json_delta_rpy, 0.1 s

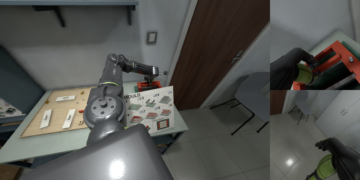R 331 -378 1210, 0 0 -100, 100 1 0, 96, tips 15 -12 123, 21 106 124, 4 106 125, -13 107 122, -28 104 102. L 452 622 892, 0 -1 -100, -30 -95 1, 5, tips 15 -36 125, 24 -56 126, 6 -56 125, -10 -43 56, -22 -42 51. Base. Head 66 43. Camera 55 76 1434, 30 67 -68, 91 -41 0

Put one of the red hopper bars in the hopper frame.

{"left": {"position": {"x": -0.1, "y": 0.3, "z": -3.8}, "rotation": {"roll": 1.1, "pitch": 0.1, "yaw": 0.1}, "grip": 0.00}}
